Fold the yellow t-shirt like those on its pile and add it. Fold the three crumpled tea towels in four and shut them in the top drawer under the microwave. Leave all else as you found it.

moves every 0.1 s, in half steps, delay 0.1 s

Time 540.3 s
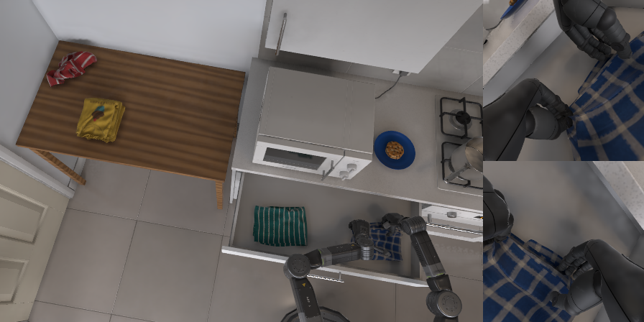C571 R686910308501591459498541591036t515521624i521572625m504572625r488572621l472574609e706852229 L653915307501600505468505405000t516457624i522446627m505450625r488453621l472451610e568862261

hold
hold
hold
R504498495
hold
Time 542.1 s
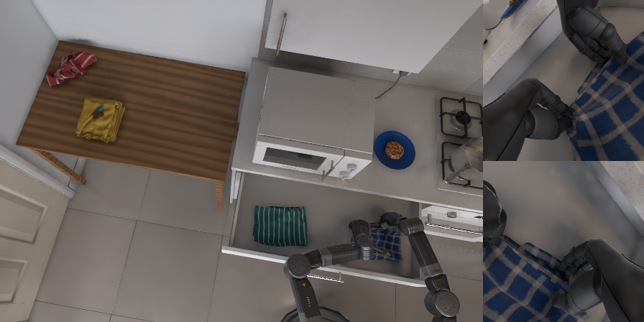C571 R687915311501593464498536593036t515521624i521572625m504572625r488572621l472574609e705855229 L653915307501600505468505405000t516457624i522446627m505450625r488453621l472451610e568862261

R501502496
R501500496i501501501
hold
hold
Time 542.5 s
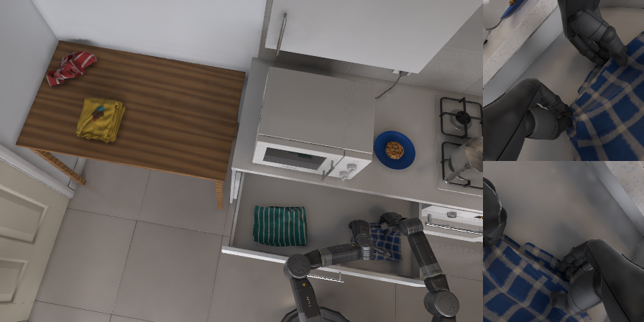C571 R686916311501593464498536593035t515521624i521571625m504572625r488572621l472574609e705855229 L653915307501600505468505405000t516457624i522446627m505450625r488453621l472451610e568862261

R506500495
R514500495
R521500495
R524500495500502500500i500503500
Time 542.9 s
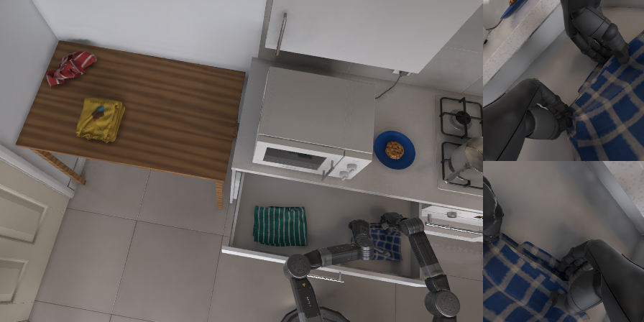C571 R688916311501593464498536593035t515521624i521570625m504572625r488572621l472574609e706855229 L653915307501600505468505405000t516457624i522446627m505450625r488453621l472451610e568862261

R526500494
R528500493500502500500
R529500494500502500500i499504501
R531500495
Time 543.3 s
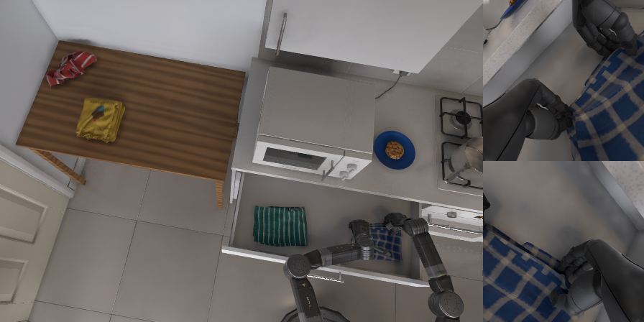C571 R692916311501593464499536593035t515521624i521571625m504572625r488572621l472574609e709855229 L653915307501600505468505405000t516457624i522446627m505450625r488453621l472451610e568862261

R531500495500502500500
R529500494
R526500494500502500500e508496499
R525500496e503496500
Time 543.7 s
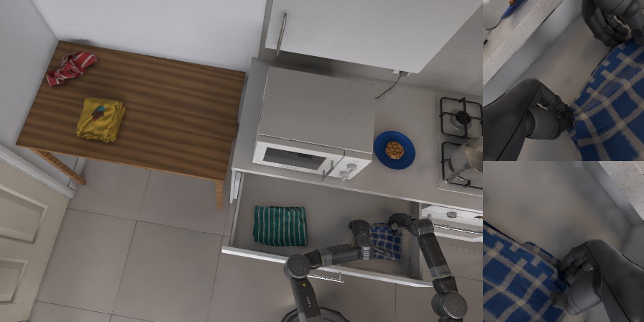C571 R698915310500593464499536593035t515521624i521572625m504572625r488572621l472574609e713855228 L653915307501600505468505405000t516457624i522446627m505450625r488453621l472451610e568862261

R524500495
R519502494498502499500
hold
hold
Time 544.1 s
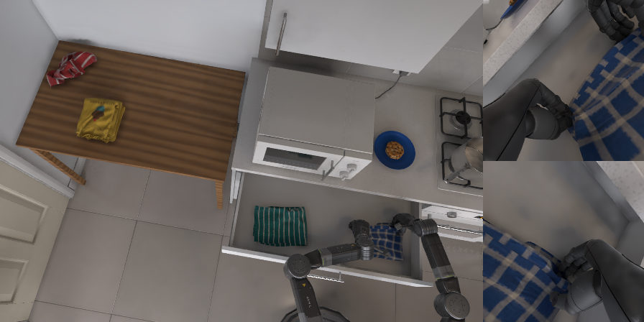C571 R702915310500593464500536593035t515521624i521572626m504572625r488572621l472574609e715855228 L653915307501600505468505405000t516457624i522446627m505450625r488453621l472451610e568862261

Ri500504500
hold
R504500495 Lt504465480i497525488l500499500
R502496494 L502498501t502477488i498516493m499502498r499494501l499495501
R502490494i501503501 L502500504t500501497i499497498m499489500r499487501l498484501
R499486494 L504498505t499520500i499484499m499482500r500477501l499476500
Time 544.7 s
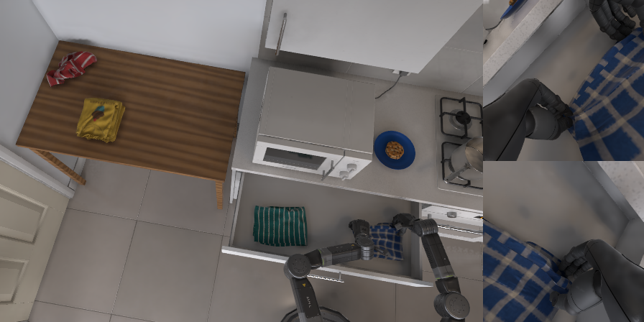C571 R702915310500593464501536593036t515521624i521574625m504572625r488572621l472574609e715855228 L654915307501600505468505405000t517457624i523446627m505448624r487450622l472448610e568862261

R498484496 L504498505t499523501i499482500r500483500l501483499
R496484495i500497499 L502496504i499484500m500487501r501491499
R499484494 L502496504t500508501i499494500r500495499l501496499
R499484494 L504496505t500501500i500499499m500497500
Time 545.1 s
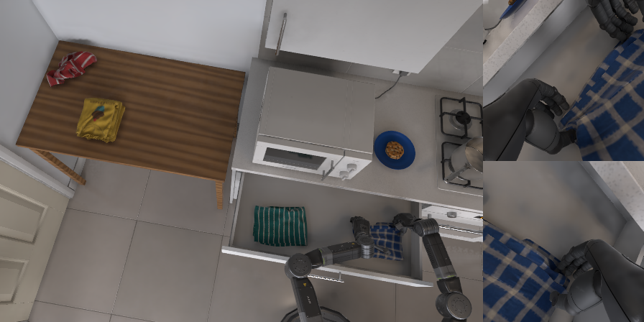C571 R702913310500593464501536593036t515521624i522573625m504572625r488572621l472574609e715853227 L654915309501600505468505405035t515479624i521428626m504430625r487431622l472428609e569862261

R499486494i499499500 L504498505i500501500r500497500
R496486495 L504498505
R498486493 L502498504
R496486495 L502498504
